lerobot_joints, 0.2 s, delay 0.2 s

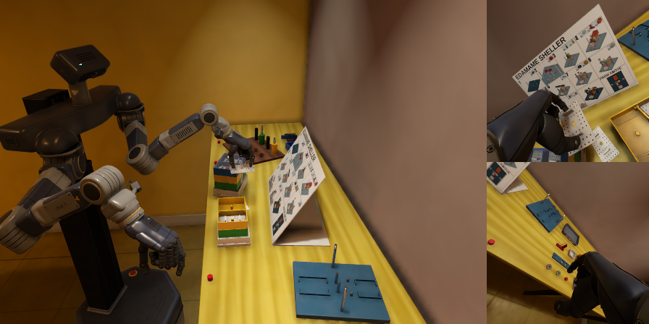R joints 70 87 -58 73 71 -81 -15, 546 -506 243, 3 -24 -97, 99 14 -1, 39, tips 15 9 124, 15 84 125, 6 43 74, -10 40 66, -22 39 60. L joints -51 81 56 77 -72 -83 1, 605 87 213, 0 0 -100, -95 -32 0, 33, tips 15 -14 125, 15 -79 125, 6 -45 63, -10 -42 56, -22 -41 51. Torso joints 563. Base. Camera 847 -990 795, -19 87 -46, 98 20 -2
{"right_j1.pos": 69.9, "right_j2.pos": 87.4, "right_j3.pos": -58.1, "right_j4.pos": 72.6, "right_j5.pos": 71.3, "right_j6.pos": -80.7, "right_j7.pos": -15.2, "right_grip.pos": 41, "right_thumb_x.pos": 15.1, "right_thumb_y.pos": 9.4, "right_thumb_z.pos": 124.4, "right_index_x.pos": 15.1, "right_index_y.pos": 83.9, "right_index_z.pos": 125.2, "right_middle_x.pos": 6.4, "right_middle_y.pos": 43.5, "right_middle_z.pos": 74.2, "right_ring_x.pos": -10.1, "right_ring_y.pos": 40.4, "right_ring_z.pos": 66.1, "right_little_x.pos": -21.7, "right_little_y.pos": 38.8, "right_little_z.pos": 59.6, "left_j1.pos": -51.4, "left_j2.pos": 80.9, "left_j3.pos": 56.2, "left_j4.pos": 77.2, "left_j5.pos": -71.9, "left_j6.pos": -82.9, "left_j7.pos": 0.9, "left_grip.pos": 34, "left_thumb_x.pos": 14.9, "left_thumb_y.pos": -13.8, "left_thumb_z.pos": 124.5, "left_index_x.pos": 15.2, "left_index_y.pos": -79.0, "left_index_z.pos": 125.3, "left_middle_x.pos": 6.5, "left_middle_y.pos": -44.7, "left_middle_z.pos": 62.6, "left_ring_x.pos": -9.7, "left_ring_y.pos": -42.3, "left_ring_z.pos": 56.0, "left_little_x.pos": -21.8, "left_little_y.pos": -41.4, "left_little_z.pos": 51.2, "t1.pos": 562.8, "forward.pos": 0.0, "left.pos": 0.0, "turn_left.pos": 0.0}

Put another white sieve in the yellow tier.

{"right_j1.pos": 69.8, "right_j2.pos": 87.3, "right_j3.pos": -58.2, "right_j4.pos": 72.7, "right_j5.pos": 71.2, "right_j6.pos": -80.7, "right_j7.pos": -15.1, "right_grip.pos": 41, "right_thumb_x.pos": 14.8, "right_thumb_y.pos": 8.9, "right_thumb_z.pos": 124.5, "right_index_x.pos": 15.2, "right_index_y.pos": 83.3, "right_index_z.pos": 125.2, "right_middle_x.pos": 6.5, "right_middle_y.pos": 43.5, "right_middle_z.pos": 74.3, "right_ring_x.pos": -10.2, "right_ring_y.pos": 40.5, "right_ring_z.pos": 66.2, "right_little_x.pos": -21.5, "right_little_y.pos": 38.8, "right_little_z.pos": 59.6, "left_j1.pos": -59.7, "left_j2.pos": 76.9, "left_j3.pos": 56.1, "left_j4.pos": 72.8, "left_j5.pos": -73.1, "left_j6.pos": -80.7, "left_j7.pos": 12.5, "left_grip.pos": 18, "left_thumb_x.pos": 15.4, "left_thumb_y.pos": -26.4, "left_thumb_z.pos": 123.3, "left_index_x.pos": 15.4, "left_index_y.pos": -67.2, "left_index_z.pos": 124.5, "left_middle_x.pos": 6.5, "left_middle_y.pos": -44.3, "left_middle_z.pos": 62.8, "left_ring_x.pos": -9.8, "left_ring_y.pos": -42.5, "left_ring_z.pos": 55.7, "left_little_x.pos": -21.4, "left_little_y.pos": -41.2, "left_little_z.pos": 51.7, "t1.pos": 563.5, "forward.pos": 0.1, "left.pos": 0.2, "turn_left.pos": 0.0}
